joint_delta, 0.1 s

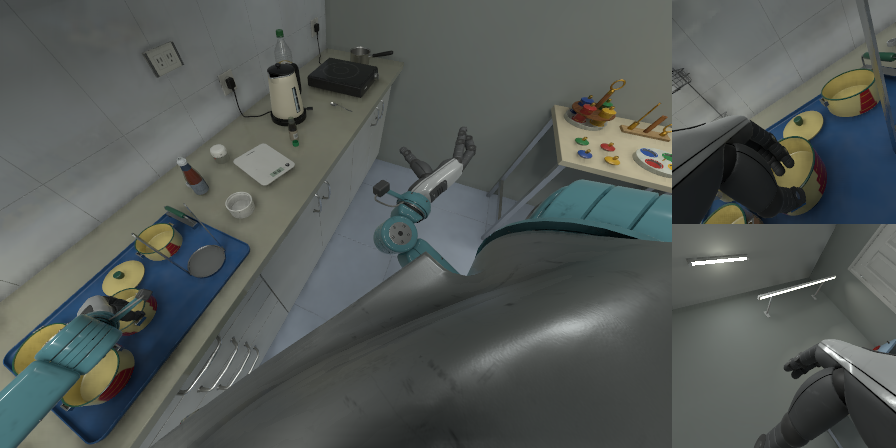R joints -22 14 -4 135 88 79 -34, 310 -437 1202, 81 -58 6, -55 -74 39, 96, tips 15 -12 123, 21 106 124, 4 106 125. L joints 31 50 -61 107 4 -72 100, 472 296 933, 20 -7 -98, -81 -58 -12, 26, tips 15 -26 124, 21 -67 126, 4 -67 125. Torso joints 453. Base. Head -34 56. Camera 87 -40 1498, 47 -31 -83, -56 -83 0

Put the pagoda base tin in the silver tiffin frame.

L507473494497493493484501t500500500i500500500m500500500 B505503518
